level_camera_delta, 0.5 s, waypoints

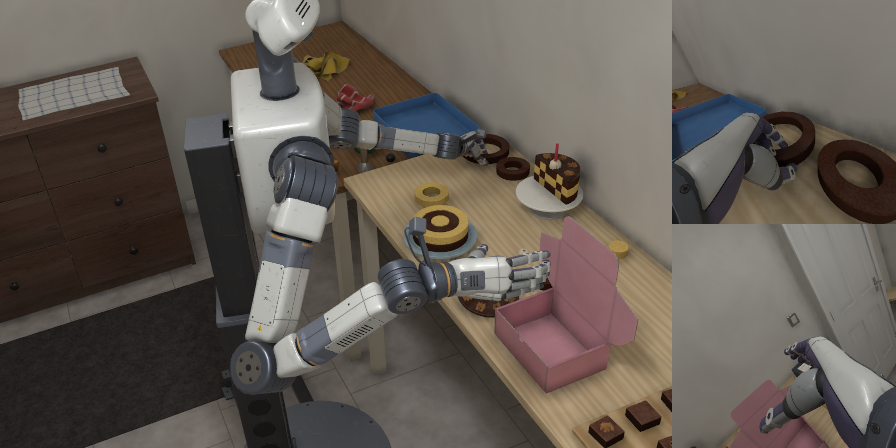R 239 858 1060, 61 28 75, 79 -20 -57, 96, tips 15 -12 123, 21 106 124, 4 106 125, -13 107 122, -28 104 102. L 352 1251 2025, 55 82 15, -12 26 -96, 13, tips 15 -28 124, 16 -67 125, 6 -43 74, -9 -40 66, -21 -39 60. Base. Camera 1271, -5 59 81, 100 9 0

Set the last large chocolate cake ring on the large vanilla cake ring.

R500500500 L500487499500500500487t500487498i502512497m500500495r500500495l501499495 B500500500
